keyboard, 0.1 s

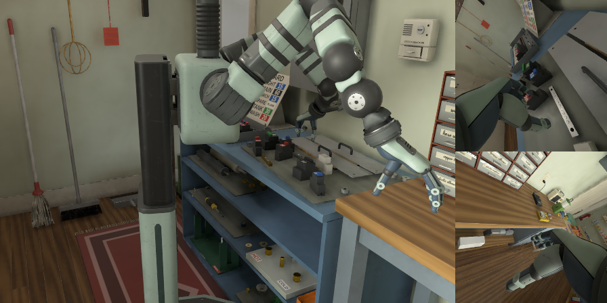R 330 319 656, 0 100 0, 88 0 -48, 81, tips 13 -10 103, 18 89 104, 3 90 105, -11 90 102. L 305 451 1450, 0 100 1, 62 1 -78, 39, tips 13 -4 104, 13 -75 105, 5 -37 62, -9 -33 55. Base. Camera 566, 0 33 94, 100 -1 0

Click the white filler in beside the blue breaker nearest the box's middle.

R> s1 L> d13 f1 s20 e5 x1
